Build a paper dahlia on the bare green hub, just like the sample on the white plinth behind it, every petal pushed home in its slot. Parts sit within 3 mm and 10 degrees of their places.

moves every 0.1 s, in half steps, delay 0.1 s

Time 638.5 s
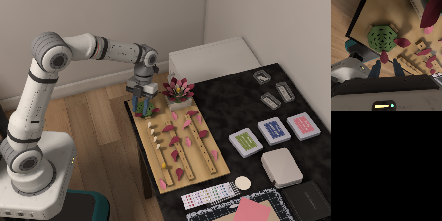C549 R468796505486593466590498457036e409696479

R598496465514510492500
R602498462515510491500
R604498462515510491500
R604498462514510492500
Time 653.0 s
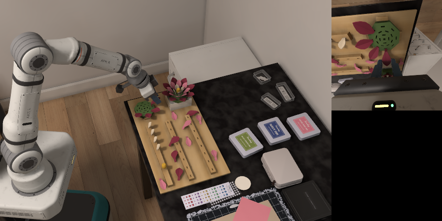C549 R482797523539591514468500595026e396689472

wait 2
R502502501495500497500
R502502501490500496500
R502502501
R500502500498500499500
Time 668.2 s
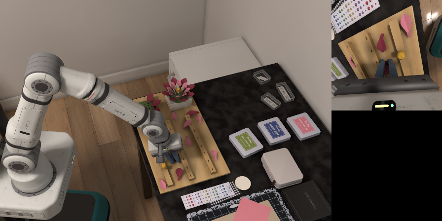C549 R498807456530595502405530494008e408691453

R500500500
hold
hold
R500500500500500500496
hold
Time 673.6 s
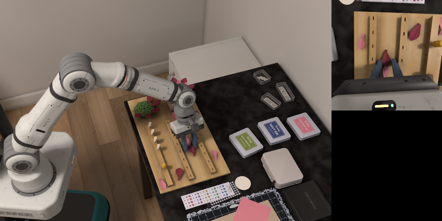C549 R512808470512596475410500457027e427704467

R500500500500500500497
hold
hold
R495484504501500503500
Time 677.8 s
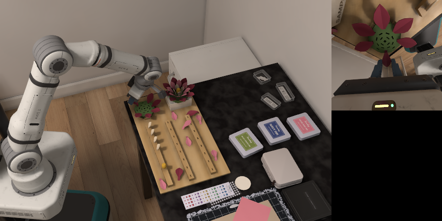C549 R456800524463591518456500410026e409695476

R500510500
R500508500
hold
R500502500500500500504
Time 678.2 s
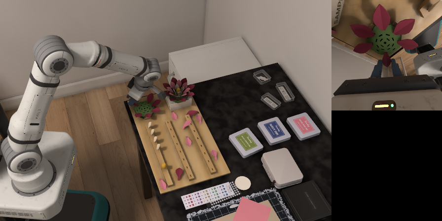C549 R456802524464592518456500410026e409695476

hold
hold
hold
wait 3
R504482498
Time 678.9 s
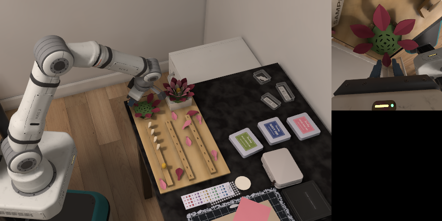C549 R456802524464592518456500410030e409695476

R508464495500500500497
R516442493499498497500
R525426494500496496500
R542418493500492493497
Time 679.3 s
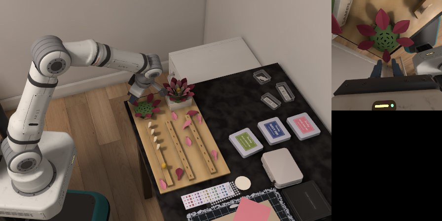C549 R459793523465592518457501410027e406693473

R562422492497488489500
R586444488498484485497
R601466486497482482500
R609484484496480481497
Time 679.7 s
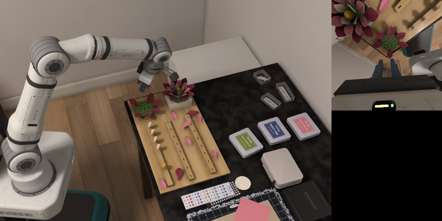C549 R474778521473595514466504406021e411695474

R609494484494478480500
R609502484494478480497
R610508486496480481500
R608520485496480481500
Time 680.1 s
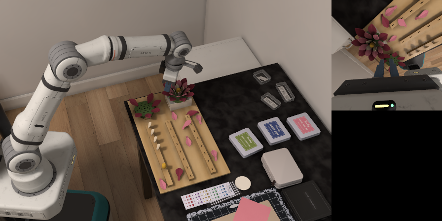C549 R498777517485599506482504402015e424704477

R604534485493480481500
R586558488493482484500
R565578491496486488500
R544580494498492492500
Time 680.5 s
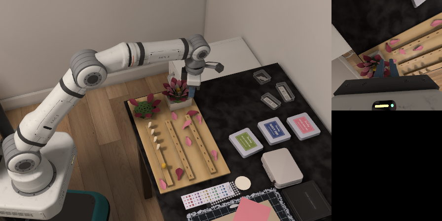C549 R518786514496600501496501400015e435715480

R525572497499496494500
R510554499
R503536499499498497500
R500516500
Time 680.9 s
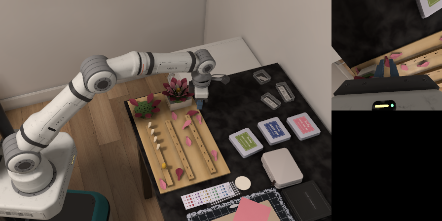C549 R523800514499600500499500400015e438719481

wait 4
R500500500
hold
hold
R500512500500502500500
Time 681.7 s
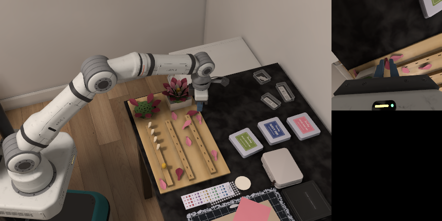C549 R523801514499600500499500400015e438719481

R499522502
R499524502
R500520500
R500514500
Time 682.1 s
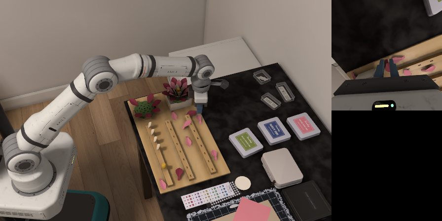C549 R523806514499600500499500400015e439720481

R500510500
hold
hold
R500500500500500500497
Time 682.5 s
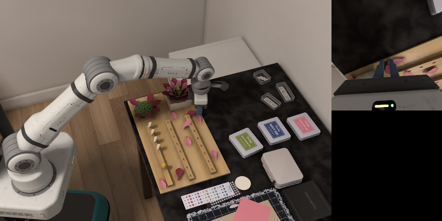C549 R523807514499600500499500400015e440720481

hold
hold
R498498499500500500497
hold
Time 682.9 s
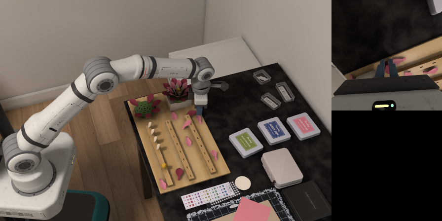C549 R522807514499600500499500400008e440720481

R500500500500500500497
hold
hold
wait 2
R509496496
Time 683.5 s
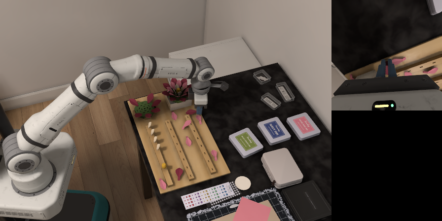C549 R523807514499600500499500400007e440721481

R520494494500502500500
R524490484500506500500
R521484473500514500500
R508474453500532500500
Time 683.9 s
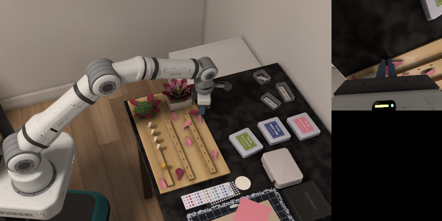C549 R527806511499600500495500400007e442723480

R495470433500548500500
R486472418500558500500
R483482411498564499500
R482490408498566499500
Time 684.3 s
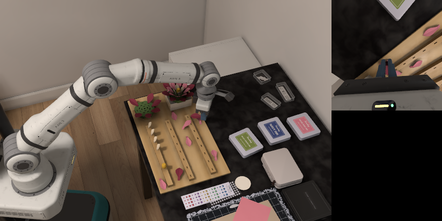C549 R525800496499600500459500409007e438715471

R482492408500566500500
R482496408499566502500
R481502410499566502500
R481508410498564499500
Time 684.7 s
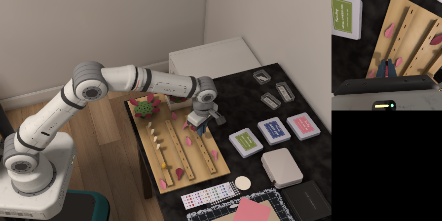C549 R521799476499600500420499440007e434709462

R482514413498562499500
R484520424500556500500
R487526438500546500500
R491526459500530500500
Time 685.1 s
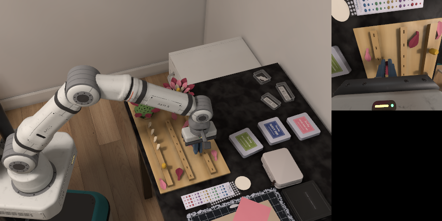C549 R518802460500600500403500476007e432706456

R495522478499516502500
R498512492
R499504497498502499509
hold
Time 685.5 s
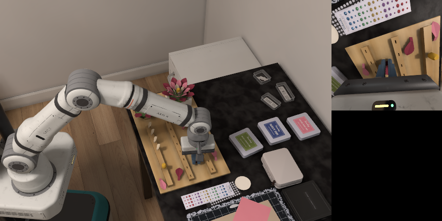C549 R517807454499600500400499491007e433707453

hold
hold
hold
hold
R499484502497500501500
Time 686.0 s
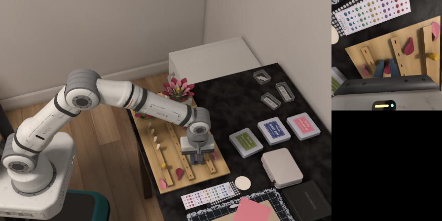C549 R517807454500600499400500491016e432707453

R500472504493500500500
R498472515478498498500
R497480527462500497515
R498482534449500494500
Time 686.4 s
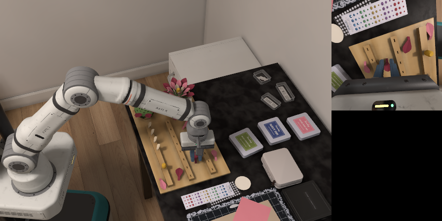C549 R516802456500599488400499491016e431705459

R498482534445500494500
R497488531449498494500
R498496522460498496500
R499508506476500497500
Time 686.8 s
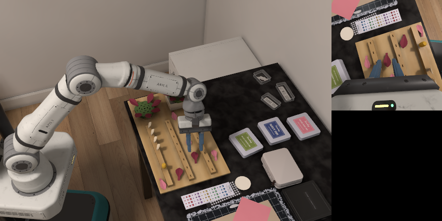C549 R516799463504588452401500490031e431708470

R500516496
R500514493
R499504497499500502500
hold
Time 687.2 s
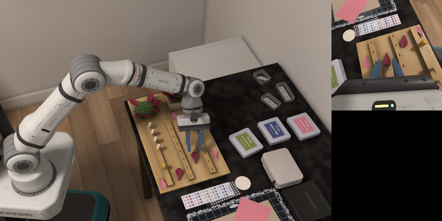C549 R516801463505584446400500490031e433710472

R502500501500500500500
hold
hold
hold
R500508493
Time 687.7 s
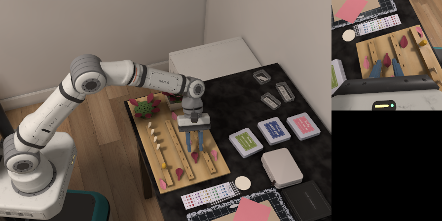C549 R516801463505584446400499490031e433710472

R499518487
R500520486
R499516490
R500512493
